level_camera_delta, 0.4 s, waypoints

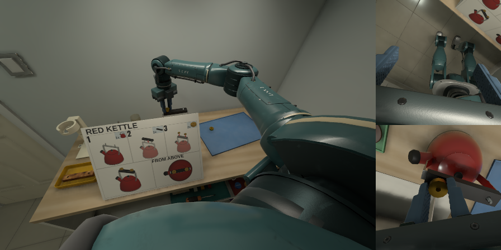R -106 372 520, -1 100 0, 71 1 71, 25. L -363 69 66, 0 100 0, 82 0 57, 110. Base. Head -34 43. Camera 568, 0 68 73, 100 0 0

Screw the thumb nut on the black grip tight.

R500500500500550500494 B500500500
